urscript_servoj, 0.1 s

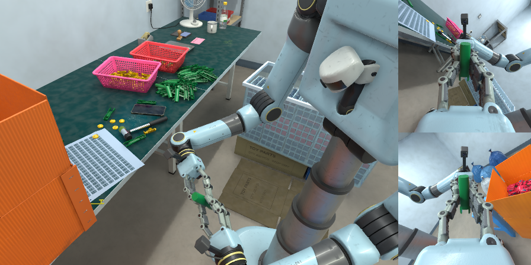R joints 8 4 69 -86 91 -62, 397 -43 158, 1 100 0, 74 0 -67, 22. L joints 8 -4 68 -94 88 -62, 397 -24 158, 0 -100 0, -74 0 67, 22. Torso joints 548. Camera 576 346 744, -28 -72 -64, -94 33 5
servoj([0.1360, 0.0628, 1.1975, -1.5080, 1.5886, -1.0808]) # right
rq_move(202) # right
servoj([0.1382, -0.0747, 1.1952, -1.6403, 1.5416, -1.0879]) # left
rq_move(202) # left
set_torso([0.548])

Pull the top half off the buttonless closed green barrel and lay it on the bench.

servoj([0.1374, 0.0748, 1.1942, -1.4975, 1.5935, -1.0808]) # right
rq_move(255) # right
servoj([0.1372, -0.0620, 1.1973, -1.6285, 1.5466, -1.0893]) # left
rq_move(255) # left
